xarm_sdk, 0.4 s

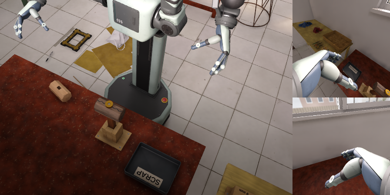R 501 -168 409, 46 68 -58, 83 -56 -1, 81, tips 13 -10 103, 18 89 104, 3 90 105, -11 90 102. L 354 448 503, 61 -46 -64, -35 -89 30, 81, tips 13 10 103, 18 -89 104, 3 -89 105, -11 -90 102. Base. Camera 920 557 1087, -49 -26 -83, -53 85 5
right.set_servo_cartesian([500.6, -167.9, 408.8, -179.0, -54.8, 55.0])
right.set_gripper_position(850)
right.move_thumb(12.5, -10.3, 103.3)
right.move_index(17.8, 89.0, 104.3)
right.move_middle(3.3, 89.6, 105.3)
right.move_ring(-10.6, 89.9, 102.2)
left.set_servo_cartesian([353.9, 447.7, 502.5, 154.9, -44.7, -3.4])
left.set_gripper_position(850)
left.move_thumb(12.6, 10.3, 103.3)
left.move_index(17.8, -89.0, 104.3)
left.move_middle(3.4, -89.5, 105.3)
left.move_ring(-10.6, -90.1, 102.1)
base.move(0.0, 0.0, 0.0)

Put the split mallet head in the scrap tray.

right.set_servo_cartesian([499.4, -165.3, 409.3, -179.2, -54.7, 55.1])
left.set_servo_cartesian([353.1, 450.2, 501.9, 154.8, -44.8, -3.3])
base.move(19.7, 113.7, 2.4)
